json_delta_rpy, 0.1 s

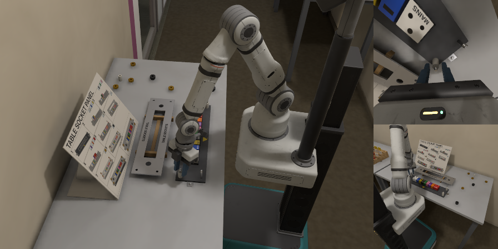R 372 265 45, 8 12 -99, -84 55 0, 30. Base. Camera 179 1176 1145, 14 -72 -68, -98 -20 1

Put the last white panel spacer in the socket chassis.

{"arm": {"position": {"x": 1.8, "y": -2.6, "z": 13.4}, "rotation": {"roll": 0.0, "pitch": 0.0, "yaw": -0.5}}}
